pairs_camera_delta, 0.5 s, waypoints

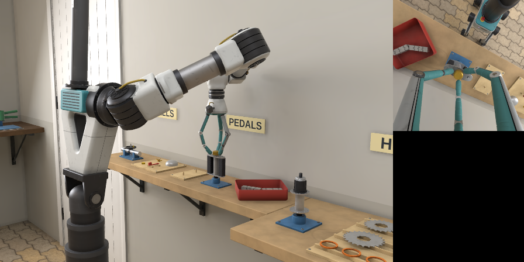R 75 78 1634, 0 99 16, -63 -13 77, 30, tips 0 -21 199, 18 11 199, -18 11 199. Camera 469, 0 -99 -16

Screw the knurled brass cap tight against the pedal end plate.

position x=+0 y=+0 z=+0 rotation rx=-0.2 ry=-66.5 rz=-11.1 grip=+2 thumb thumb_x=+0 thumb_y=-1 thumb_z=+0 index index_x=+0 index_y=+1 index_z=+0 middle middle_x=+0 middle_y=+0 middle_z=+0
